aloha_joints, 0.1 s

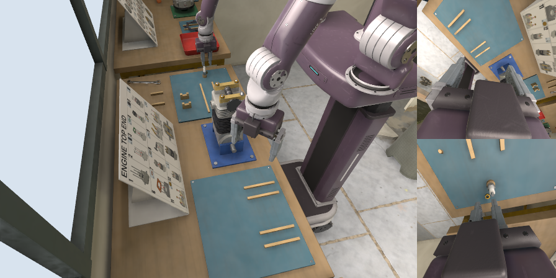R joints 43 58 34 67 1 22 -132, 372 -477 62, 0 1 -100, 100 -3 0, 24. L joints 13 13 32 103 0 31 31, 398 267 283, 0 0 -100, 70 -72 0, 94. Torso joints 824. Base. Camera 587 657 787, -12 -65 -75, -98 21 -2
[0.231, 0.235, 0.561, 1.800, 0.002, 0.540, 0.536, 1.00, 0.748, 1.007, 0.593, 1.164, 0.012, 0.380, -2.297, 0.25, 0.824, 0.000, 0.000, 0.000]

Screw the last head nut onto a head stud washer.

[0.231, 0.235, 0.561, 1.800, 0.002, 0.540, 0.536, 1.00, 0.748, 1.021, 0.591, 1.155, 0.010, 0.379, -2.399, 0.25, 0.824, 0.000, 0.000, 0.000]
